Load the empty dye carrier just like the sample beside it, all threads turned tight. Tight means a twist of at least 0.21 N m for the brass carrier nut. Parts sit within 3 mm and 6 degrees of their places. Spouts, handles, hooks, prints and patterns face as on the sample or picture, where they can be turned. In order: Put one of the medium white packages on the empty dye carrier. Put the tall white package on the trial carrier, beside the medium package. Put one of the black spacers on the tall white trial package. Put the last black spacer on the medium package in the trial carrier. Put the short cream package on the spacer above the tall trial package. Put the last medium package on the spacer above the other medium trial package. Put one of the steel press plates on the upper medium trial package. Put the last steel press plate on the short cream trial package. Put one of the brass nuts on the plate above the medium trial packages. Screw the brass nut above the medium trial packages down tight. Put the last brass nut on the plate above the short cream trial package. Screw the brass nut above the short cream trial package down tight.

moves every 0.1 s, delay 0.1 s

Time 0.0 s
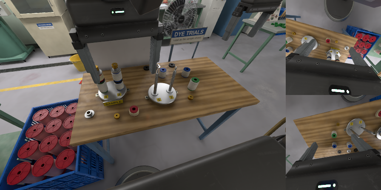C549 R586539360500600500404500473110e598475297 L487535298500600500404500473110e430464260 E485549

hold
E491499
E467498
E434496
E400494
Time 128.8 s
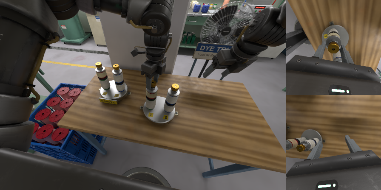C549 R573571344497594534600500507074e615489276 L507585344500600500544500590047e449500328 E511549

L499500500500445500500
L499500500500444500500e501498499
L500501500500444500500e500500499
L500500500500444500500
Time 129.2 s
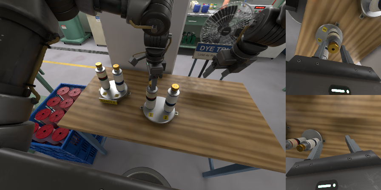C549 R573572344497594534600500507074e615490276 L507586344500600500478500597047e449500328 E511549

L500500499500456500500
L500500500500477500500
L500500500500493500500
hold
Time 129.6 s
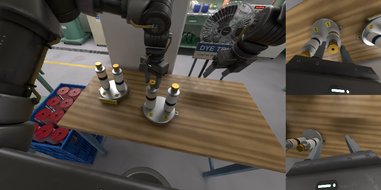C549 R573571344497594534600500507074e615489276 L507585344500600500427500568047e449502329 E511549

L500499500500500500460
L500499500500500500460
L499500500500500500460
L499500500500501500464
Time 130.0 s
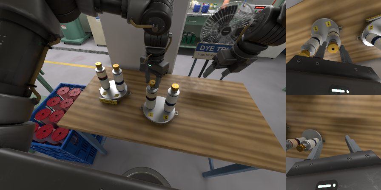C549 R573571344497594534600500507074e614489276 L507585344500600500426500567036e449502329 E511549

hold
hold
L499500500500512500500
L499500500500533500500e502492495
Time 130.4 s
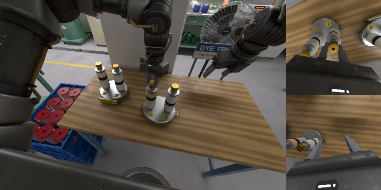C549 R573571344497594534600500507074e614489276 L507585344500600500427500568030e448502329 E511549

L499500500500550500500
L499500500500557500500
L499500500500559500500e503489492
L499500500500559500500
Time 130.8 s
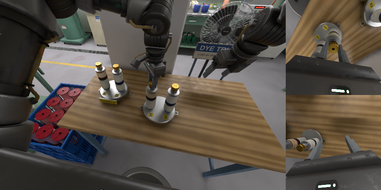C549 R573571345497594534600500507074e614489276 L507585344500600500476500597030e449499327 E511549

L499500500500558500500
L499500500500558500500e504488491
L499500500500557500500
L499500499500557500500
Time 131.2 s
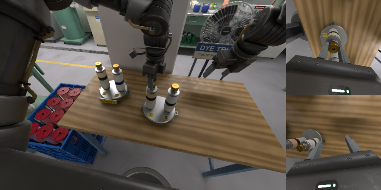C549 R573571344497594534600500507074e614489276 L507585344500600500555500583030e450494324 E511549

L499500499500558500500
L499500499499558501500e506489490
L499500499500558501500
L498500499500558500500
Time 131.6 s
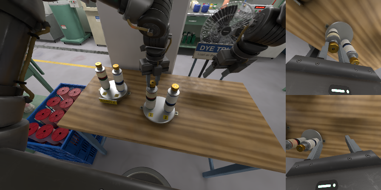C549 R573572344497594534600500507074e615490276 L508585344500600500598500517030e452490320 E511549

L498500499499559501500
L498500499500557501500e504496494
L498500499500557501500e501500499
L498500499500558501500
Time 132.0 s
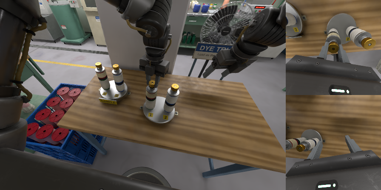C549 R573572344497594534600500507074e614490276 L507585344500600500580500441030e454487317 E511549

L498500499500558501500e501500501
L498500499500558501500
L498500500500558501500e500501501
L498500500500557501500e500501500
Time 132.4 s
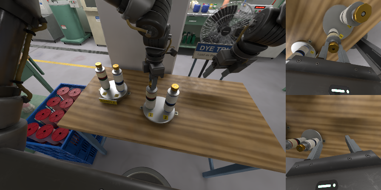C549 R573572344497594534600500507074e614490276 L508586344500600500512500401030e454487317 E511549

L498500500500558501500e500501500
L498500500500557501500e501499499
L498500500500558500500e501499499
L498500500500558500500
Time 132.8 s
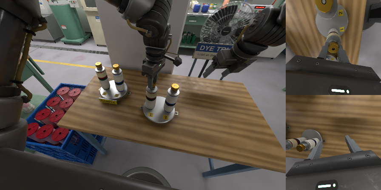C549 R573571344497594534600500507074e614489276 L508586344500600500437500423030e454488318 E511549

L498500500500558501500
L498500500500558500500
L498500500500546500500
L498500500500525500500
